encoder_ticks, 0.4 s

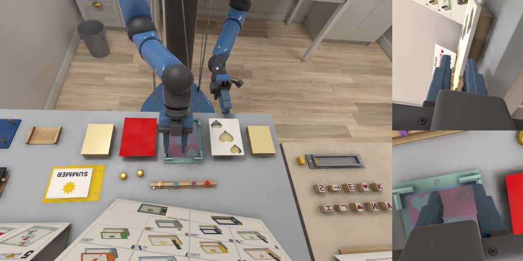R joints -24 23 86 -12 -85 22, 629 -24 900, 46 -3 -89, -1 -100 3, 42. L joints -22 -25 103 -113 -29 26, 470 161 900, 100 6 0, 0 0 -100, 19. Torso joints 682. Base. Camera 869 -24 1459, -47 11 -87, 4 99 10
1777,2310,3032,1909,1085,2301,42,1793,1759,3225,762,1723,2343,19,682,0,0,2048

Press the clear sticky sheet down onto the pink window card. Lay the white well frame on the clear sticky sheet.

1780,2330,2996,1940,1079,2301,42,1799,1776,3190,688,1752,2413,19,682,0,0,2048
